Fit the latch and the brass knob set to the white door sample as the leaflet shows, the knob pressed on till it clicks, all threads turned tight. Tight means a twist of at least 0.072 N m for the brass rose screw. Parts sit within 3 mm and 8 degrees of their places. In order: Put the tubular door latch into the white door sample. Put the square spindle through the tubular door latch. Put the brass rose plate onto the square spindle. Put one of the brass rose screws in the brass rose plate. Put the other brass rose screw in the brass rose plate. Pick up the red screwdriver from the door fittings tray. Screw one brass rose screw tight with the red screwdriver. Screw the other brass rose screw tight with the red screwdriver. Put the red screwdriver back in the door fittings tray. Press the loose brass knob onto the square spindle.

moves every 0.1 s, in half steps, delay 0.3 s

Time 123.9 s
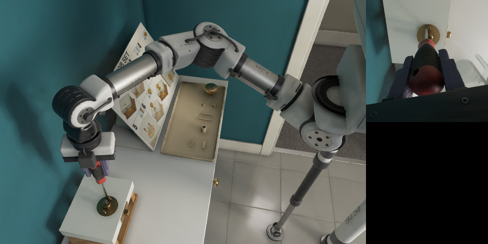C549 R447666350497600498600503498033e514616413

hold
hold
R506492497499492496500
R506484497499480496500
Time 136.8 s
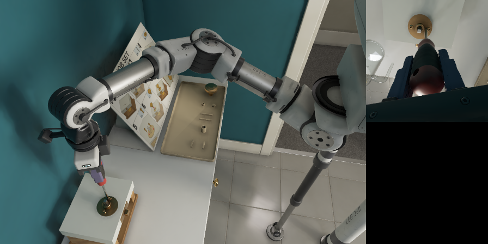C549 R447666350502600498491502600033e512620412

R498502502502604498500
R500502502502596498500e498506502
R500502502504562497500
R503502504504526497500
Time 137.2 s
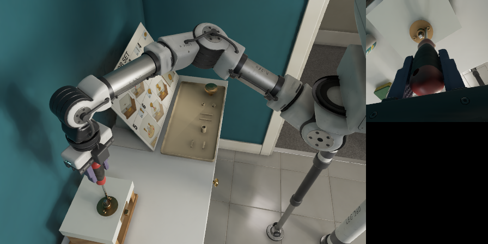C549 R447666350500600497560502580033e514616412

hold
R502502502
R502502502504504497500
R502502502503536495500
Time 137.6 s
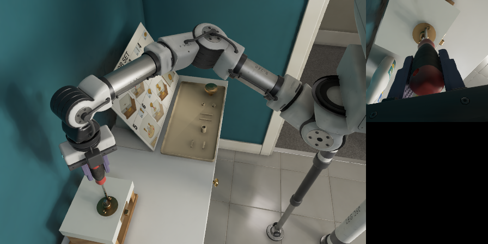C549 R447666350499600497585502552033e514616412

R502502502501572496500e501492494
R502502502501594496500e499498496
R503502504503592495500e495508497
R503502504503560493500
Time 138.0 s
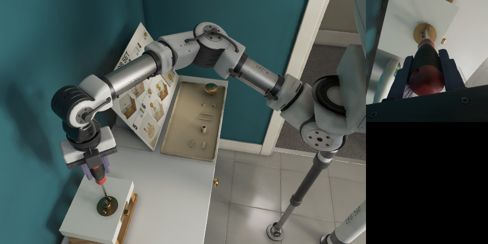C549 R447666350499600497593502537033e514616412

R504502501503524493500
hold
hold
R504502501501532494500
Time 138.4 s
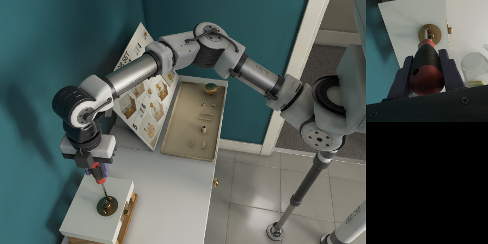C549 R446666350497600498599502486033e514616413

R504500501501558494500
R506494501501542494500
R506486499501504496500
R505486495499458496500
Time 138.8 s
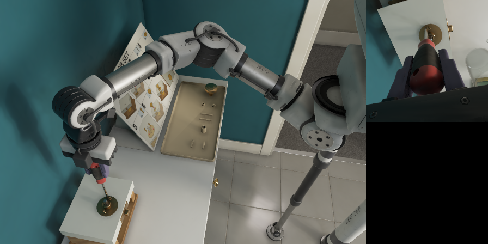C549 R446666351497600498596502472033e514615412

R502492498500426498500
R500500500500410500500
R500500500500408500500
R500500500500408500500
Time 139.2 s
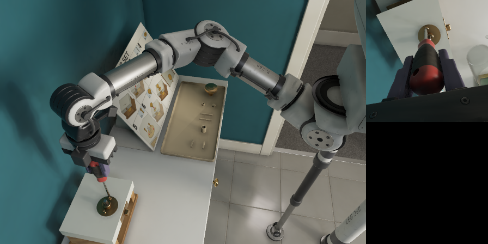C549 R447664350499600499598500478033e515614412

R500500500500406502500
R500502500500406502500
R500502500500408502500
R500500500500408502500
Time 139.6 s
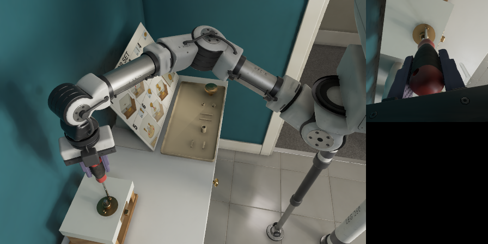C549 R447664350501600498587500549033e513619412

R500502500500414500500e491520498
R500508500500444500500
R500512500500482500500
R502512500500526500500
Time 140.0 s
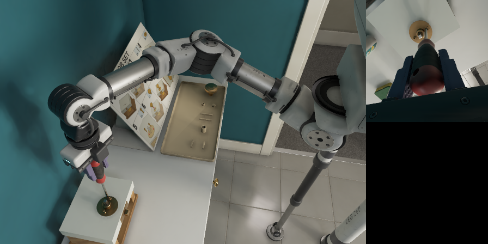C549 R447665350501600498540501592033e512622412

R500512500500556498500
R498512500500572498500
R498510502500572498500
R502502502500548498500
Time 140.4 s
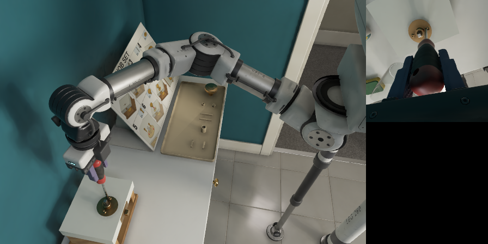C549 R447665350500600499542501591033e512623412

hold
hold
hold
R500502500501540496500
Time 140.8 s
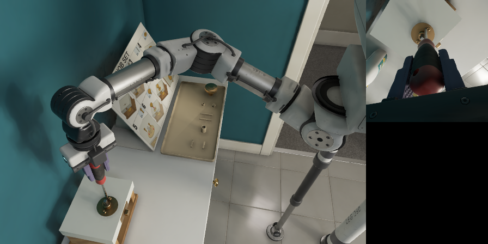C549 R447666350499600498574502567033e512621413

R500502500501578496500
R502502502501598496500
R502502502502592498500
R502502502501560496500
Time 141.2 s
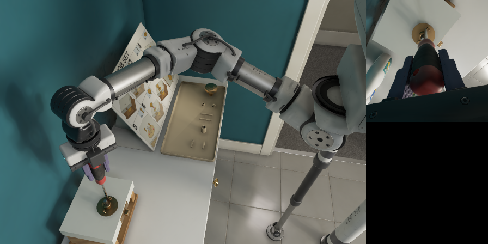C549 R447666350499600497585502553033e513621413

hold
R502502502501504496500
R504502501
hold
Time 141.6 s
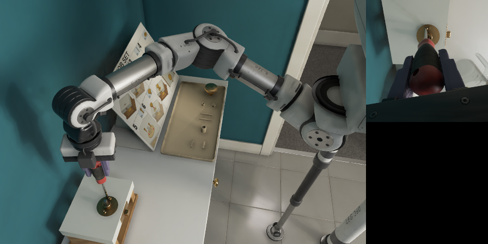C549 R447666350498600498600502504033e514617413

R504502499501506496500
R502502500501542494500e497500493
R502502500501574494500
R504502501501560494500
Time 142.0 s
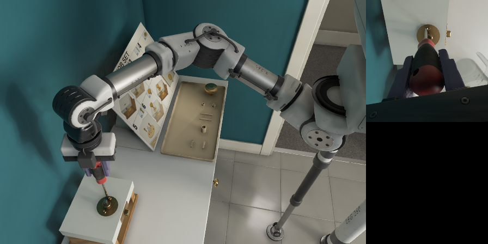C549 R447666350497600498600503503033e514617413

R504502501501526496500
hold
hold
R504494499501494494500
